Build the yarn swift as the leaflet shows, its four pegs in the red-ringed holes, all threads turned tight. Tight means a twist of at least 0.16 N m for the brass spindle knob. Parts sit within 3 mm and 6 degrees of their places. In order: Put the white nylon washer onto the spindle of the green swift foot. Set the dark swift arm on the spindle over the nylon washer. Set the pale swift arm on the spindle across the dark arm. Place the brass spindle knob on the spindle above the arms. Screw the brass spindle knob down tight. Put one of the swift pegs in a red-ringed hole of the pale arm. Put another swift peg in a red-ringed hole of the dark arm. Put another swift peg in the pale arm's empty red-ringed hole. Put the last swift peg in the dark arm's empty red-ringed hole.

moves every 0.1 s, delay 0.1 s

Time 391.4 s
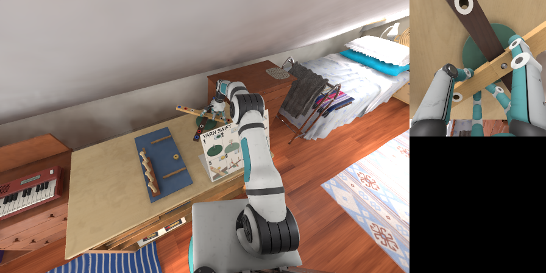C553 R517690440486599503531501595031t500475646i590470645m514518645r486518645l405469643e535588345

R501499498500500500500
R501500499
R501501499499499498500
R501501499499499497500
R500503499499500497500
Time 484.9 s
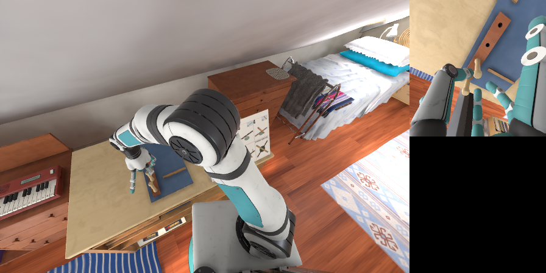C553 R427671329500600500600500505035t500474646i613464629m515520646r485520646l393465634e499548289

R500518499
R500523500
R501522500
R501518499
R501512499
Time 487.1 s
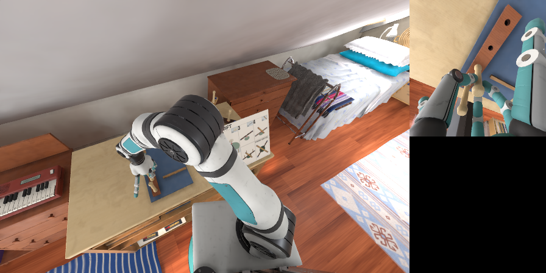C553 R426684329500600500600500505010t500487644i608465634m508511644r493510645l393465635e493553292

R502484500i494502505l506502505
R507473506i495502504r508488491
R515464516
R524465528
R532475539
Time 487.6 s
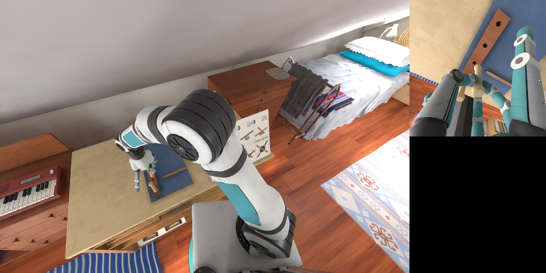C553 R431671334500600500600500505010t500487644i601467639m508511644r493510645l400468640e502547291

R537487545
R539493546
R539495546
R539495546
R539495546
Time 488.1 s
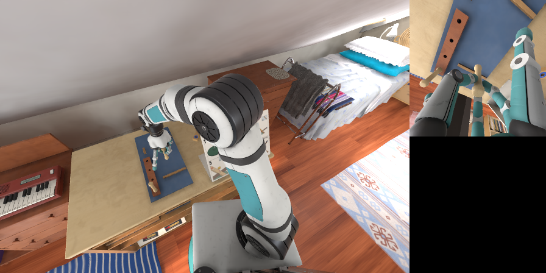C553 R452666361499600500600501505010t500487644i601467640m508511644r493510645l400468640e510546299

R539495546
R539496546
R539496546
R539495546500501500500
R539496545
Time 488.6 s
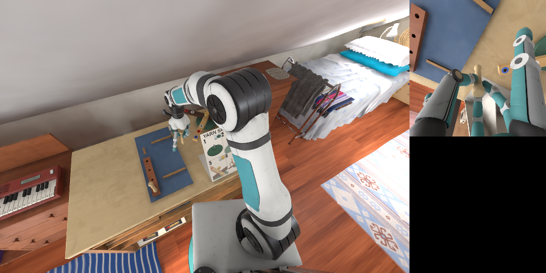C553 R471664384500600500600501505010t500487644i601467640m508511644r493510645l400468640e517550310

R537496543
R534496539501500499500
R527496531
R520497521
R512498512
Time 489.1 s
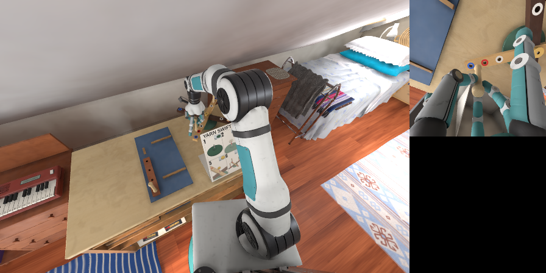C553 R488662404500600499600500504010t500487644i601467640m508511644r493510645l400468640e522555319

R505499504i499500501m490488491r509488491
hold
hold
hold
R500504500
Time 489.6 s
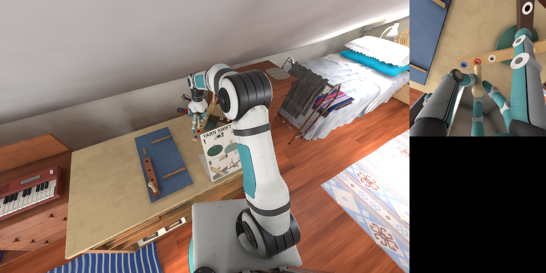C553 R490662407500600500600500504010t500487644i599468640m508511644r493510645l400468640e522556320

R498509500499500500500
R498511500
R500510499
R501508499
R501505499
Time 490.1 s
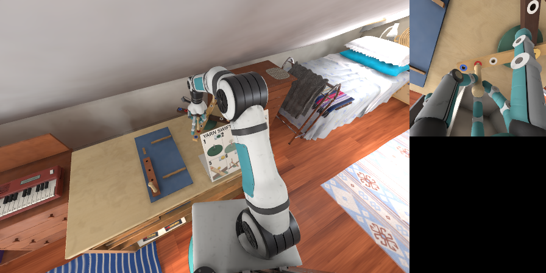C553 R489668407500600499600500504010t500487644i599468640m508511644r493510645l400468640e521558322

R501504499
R501504499
R501504499
R501504499
R502505499
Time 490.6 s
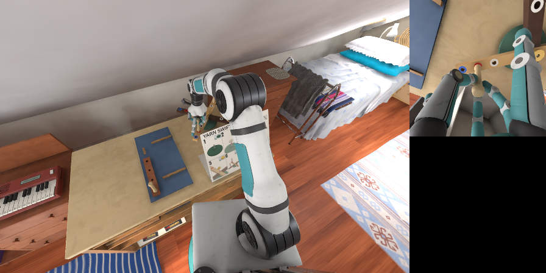C553 R489671407500600499600500504010t500487644i599468640m508511644r493510645l400468640e520559323

R501504499
R501503499
R501502499
hold
hold
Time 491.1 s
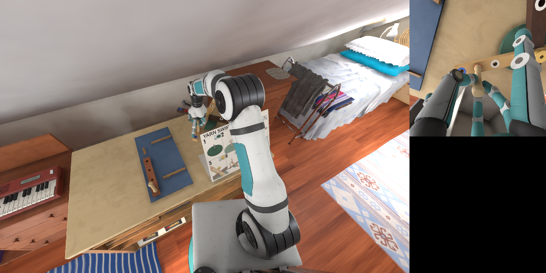C553 R489673407500600499600500504010t500487644i599468640m508511644r493510645l400468640e520560324

hold
R507498497
R514498496
R522498495
R529499494
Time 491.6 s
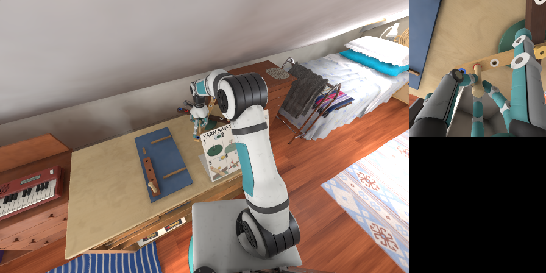C553 R494673406500600499600500504010t500487644i599468640m508511645r493511645l400468640e523558323

R536498496
R541499499
R543499504500500499500
R542499509
R540499514
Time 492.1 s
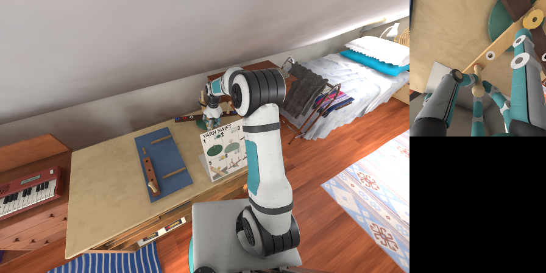C553 R515672407501600499600499504010t500487644i599468640m508511645r493511645l400468640e531556323

R539499518
R537499522
R534499526
R528499528
R523499528
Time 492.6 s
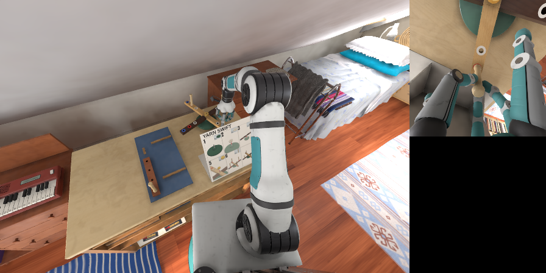C553 R533673420501600499600499504010t500487644i599468640m508511645r493511645l400468640e539563330

R518499525
R514499521
R509499516t500515491m489487490r510488491
R506499511
R504499505
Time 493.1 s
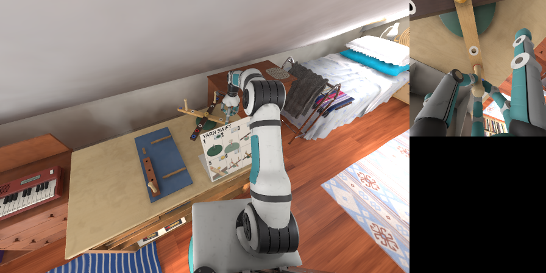C553 R540673431501600498600499504010t500487644i599468640m508511644r493511645l400468640e541572337

hold
hold
hold
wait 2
R500499500
hold
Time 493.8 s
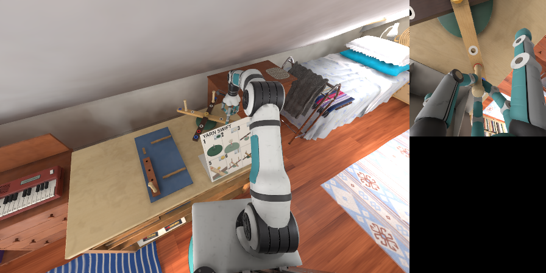C553 R540673431501600499600499504010t500487645i599468640m508511645r493511645l400468640e541572337

R500499499
hold
hold
R501499499500501500500t500512493m492490493r507491493
R501499499500502500500t500504498m497497498r503497498
Rt500499500m500501500r500501500
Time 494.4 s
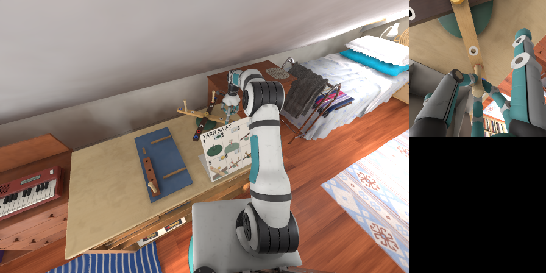C553 R540673431501600499600499503011t500487645i599468640m508511645r493511645l400468640e541572337

hold
Rm500500499r500501500
Rt500499499m500500499r500501499
Rt500497499m502502499r498502499
Rt500492500i504499497m505507500r494507500l496499497
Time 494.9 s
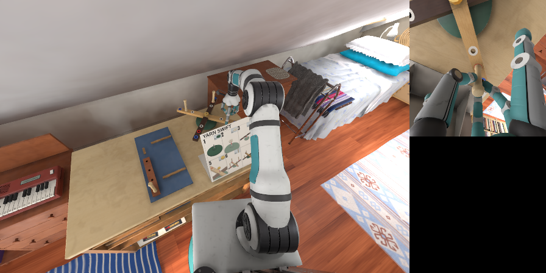C553 R540673431501600499600499503015t500484645i599468640m509513645r492513645l400468640e541572337

Rt500491501i507498495m506508501r494508501l494498495
Rt500493502i507498494m505506502l494498495
R501497499i507498494r497504502l493497494
R501488499t500498501i507498494l492497493
R500476499i507498494r499501501
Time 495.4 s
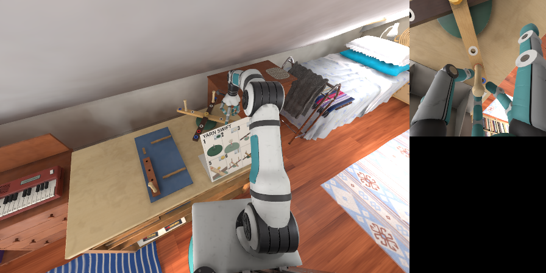C553 R540672431501600499600499503034t500475646i607465634m515520646r485521646l392465634e541571337

R500459498
R496448496
R481453486
R464468474
R453484467
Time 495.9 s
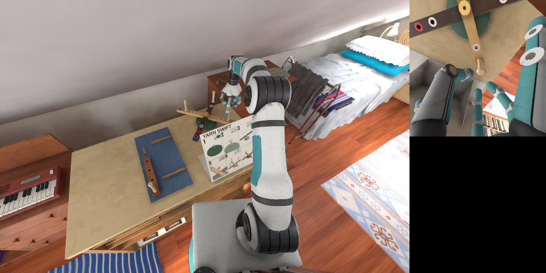C553 R534651427501600499600499503036t500474646i613464629m515520646r485521647l388463630e538560328

R449494465
R448499464500501501500
R448499464
R448499464
R448499464
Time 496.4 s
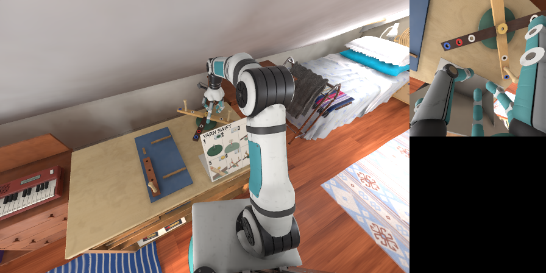C553 R506648409501600500600499502036t500474646i613464629m515520646r485521647l388463630e528550315

R449499462
R451499461
R454499458
R456498455
R459498452
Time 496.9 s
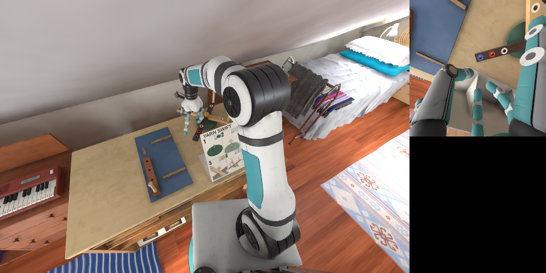C553 R479648388501600500600499502036t500474646i613464629m515520646r485521647l388463630e521544304

R462499449
R465499448500500501500
R467499447
R469499445
R470499444
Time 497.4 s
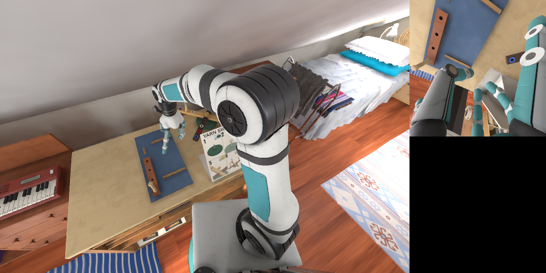C553 R459648361501600500600499502036t500474646i613464629m515520646r485521647l388463630e518539290

R470499443
R471499443
R472499443
R472501444
R474512449
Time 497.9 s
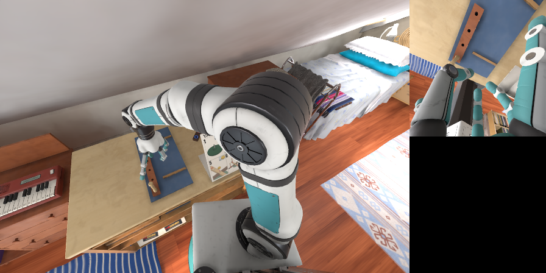C553 R442648330501600500600499502036t500474646i613464629m515520646r485521647l388463630e517537280

R478525457
R487538473
R495545489
R500538498
R501526500500500501500
